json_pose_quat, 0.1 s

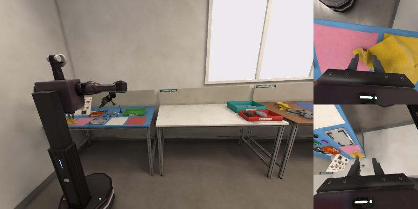R 330 -160 1118, 8 76 -64, -99 11 0, 40. L 537 424 899, 0 0 -100, -2 100 0, 40. Base. Camera -954 -913 1512, 95 10 -29, 8 -99 -6
{"right": {"position": [0.330, -0.160, 1.118], "rotation": [0.313, -0.606, 0.674, 0.282], "gripper": 0.040}, "left": {"position": [0.537, 0.424, 0.899], "rotation": [0.000, 0.011, -1.000, 0.001], "gripper": 0.040}, "base": [0.000, 0.000, 0.000]}

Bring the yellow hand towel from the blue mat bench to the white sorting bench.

{"right": {"rotation": [0.313, -0.606, 0.674, 0.283]}, "left": {"position": [0.539, 0.422, 0.886], "rotation": [0.000, 0.010, -1.000, 0.001]}}
